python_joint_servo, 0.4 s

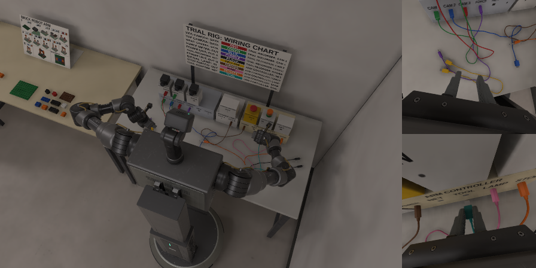R joints 38 34 -58 76 -36 -44 88, 618 -294 71, 50 0 -87, -1 -100 0, 17. L joints 36 67 -56 131 -66 -36 111, 392 342 208, 34 -16 -93, -42 -91 0, 36. Torso joints 927. Base. Camera -403 -300 1874, 44 18 -88, 36 -93 -1
right.servo_j([0.672, 0.598, -1.017, 1.322, -0.626, -0.769, 1.542])
right.gripper.move(0.017)
left.servo_j([0.625, 1.168, -0.980, 2.285, -1.158, -0.622, 1.935])
left.gripper.move(0.036)
torso.move(0.927)
base.move(0.000, 0.000, 0.000)

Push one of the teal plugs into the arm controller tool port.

right.servo_j([0.673, 0.597, -1.017, 1.317, -0.622, -0.764, 1.539])
right.gripper.move(0.000)
